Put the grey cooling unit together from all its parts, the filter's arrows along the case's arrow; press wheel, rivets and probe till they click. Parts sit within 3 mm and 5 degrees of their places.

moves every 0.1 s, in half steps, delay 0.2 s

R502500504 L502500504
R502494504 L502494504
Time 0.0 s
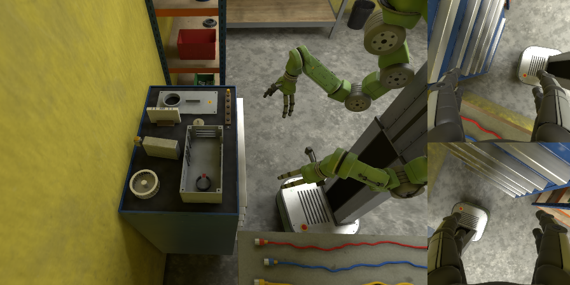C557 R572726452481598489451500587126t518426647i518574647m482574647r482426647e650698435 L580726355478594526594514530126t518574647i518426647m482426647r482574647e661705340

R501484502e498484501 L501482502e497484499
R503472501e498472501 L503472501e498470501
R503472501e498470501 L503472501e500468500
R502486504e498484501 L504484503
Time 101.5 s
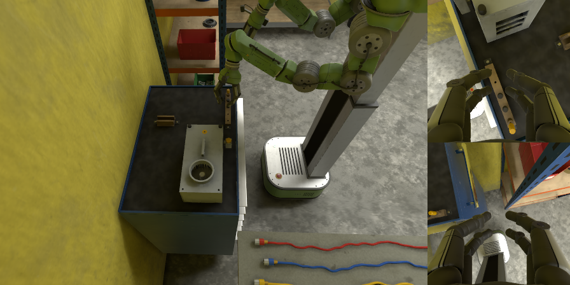C557 R537688528461591510523499597024t518480647i518520647m482520646r482480647e627671527 L511707442484590461408501540025t518520646i518480646m482479647r482520646e591673440

L504532511
L503518501
L502506499501500502500
L502498499
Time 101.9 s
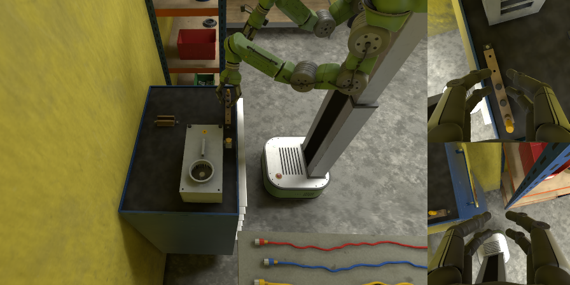C557 R537688528461591510523499597024t518480647i518520647m482520646r482480647e627672527 L513716448487591460406501534025t518520646i518480646m482479647r482520646e590676443

hold
hold
hold
L501508497
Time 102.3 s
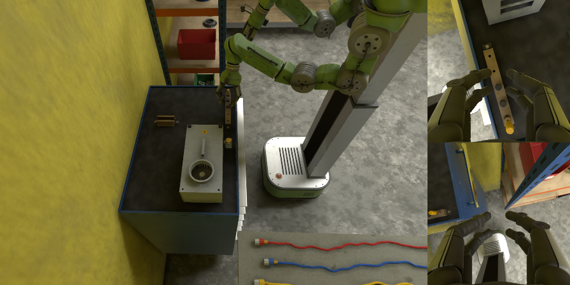C557 R537688528461591510523499597024t518480647i518520647m482520646r482480647e627672527 L513716448486591460406500534025t518520646i518480646m482479647r482520646e590677443

L501518497
L501530497500498500500
L501532497500498500500
L502528499
L502518499
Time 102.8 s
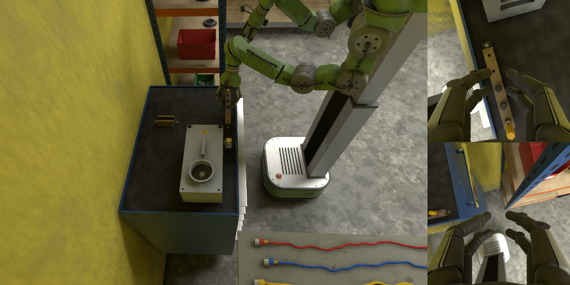C557 R537688528461591510523499597024t518480647i518520647m482520646r482480647e627672527 L512719448486591460406500533025t518520646i518480646m482479647r482520646e590678442

hold
hold
hold
Lt500495500i500504500m500505500r500495500
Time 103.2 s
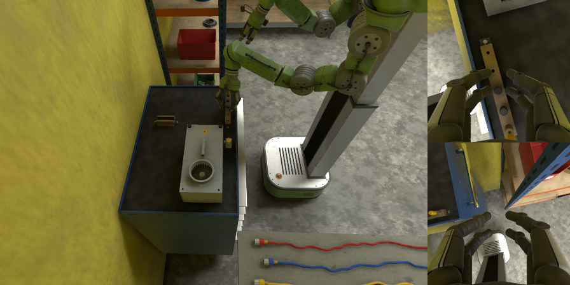C557 R537688528461591510523499597024t518480647i518520647m482520646r482480647e627672527 L512724448487591460405501533025t518520646i518480646m482479647r482520646e590680442

L502500499
Lt500495500i500505500m500505500r500495500
Lt500499500i500501500m500501500r500499500
Lt500496499i500506498m500506498r500494498
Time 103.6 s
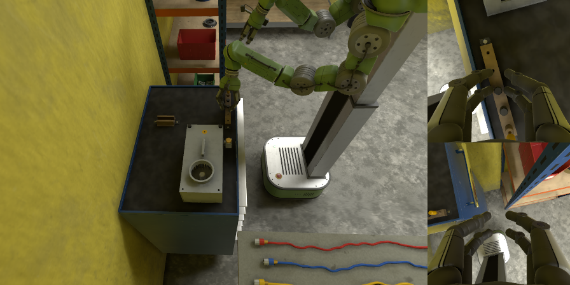C557 R537688528461591510523499597024t518480647i518520647m482520646r482480647e627672527 L512724448487591460406500533017t518516646i518483646m482483647r482517647e590680442

Lt500494498i500508497m500510497r500491497
hold
Li500506498m500511496r500491496
L502494499t500498499i500504499m500512496r500489496
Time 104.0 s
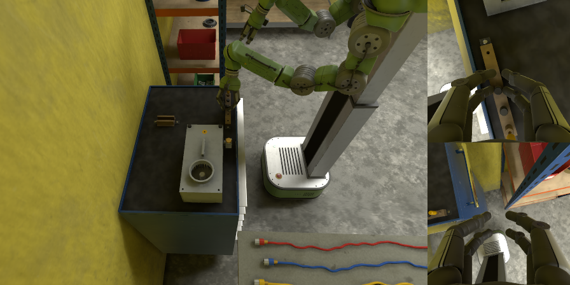C557 R537688528461591510523499597024t518480647i518520647m482520646r482480647e627672527 L512724448487591460406500533005t518511645i518489644m482484647r482515646e590680442

L502482499t500504502i500495503m500503500r500499500
L502466499t500505502
L503452496
L499442489500502500500i500497501
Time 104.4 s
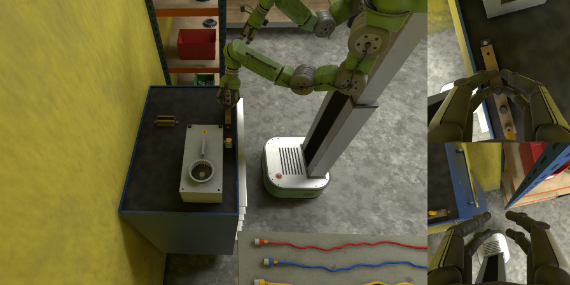C557 R537688528461591510523499597024t518480647i518520647m482520646r482480647e627672527 L512721448486591460406500533004t518511645i518491645m482485647r482514646e590680442

L494440481500504500500m500503499r500498500
L490442469500506500500
L487444459500508500500
L481450449500508500500r500497500
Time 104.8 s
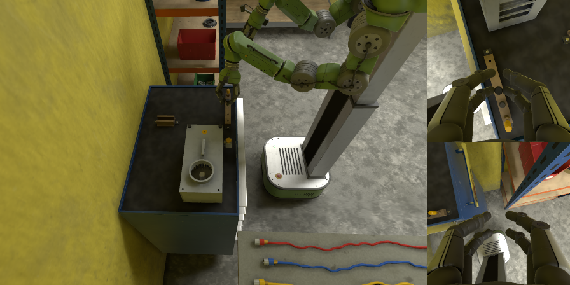C557 R537688528461591510523499597024t518480647i518520647m482520646r482480647e627672527 L511710445486591461406500535011t518514646i518487647m482485647r482515647e589675442

L479454441500508500500
L476458431500508500500m500503499r500497499
L471462422500510500500
L468468413498510501500r500497498
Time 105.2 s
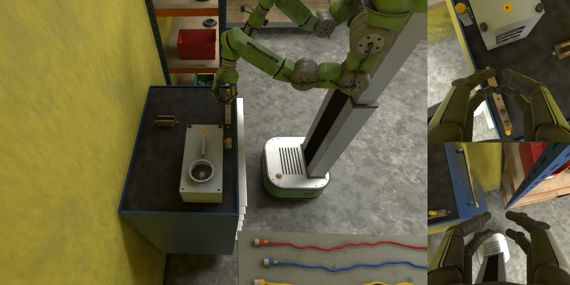C557 R537688528461591510523499597024t518480647i518520647m482520646r482480647e627672527 L507700434483591462408500540011t518514646i518486647m482486647r482515648e587670439

L465470407498512501500
L465476403500512500500r500496498
L463478399500512500500m500504498r500496499
L462480398499512503500
